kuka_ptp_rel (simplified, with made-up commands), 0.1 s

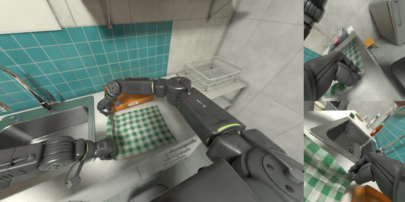R joints 83 13 -94 67 107 -50 -36, 571 65 65, 0 1 -100, 16 99 1, 0, tips 14 31 104, 20 40 105, 5 39 104, -9 35 47, -18 35 43. L joints 99 52 -120 139 68 -32 12, 325 62 66, 0 -3 -100, -16 99 -3, 0, tips 14 -25 104, 19 -36 104, 4 -33 102, -9 -36 47, -18 -35 43. Torso joints 775. Base. Camera 130 -31 538, 65 -28 -70, -39 -92 0

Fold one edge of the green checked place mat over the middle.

R: PTP_REL {A1 0.20, A2 0.40, A3 0.08, A4 0.44, A5 0.05, A6 -0.17, A7 0.09}
L: PTP_REL {A1 0.19, A2 -0.25, A3 0.28, A4 0.07, A5 0.21, A6 -0.19, A7 0.31}
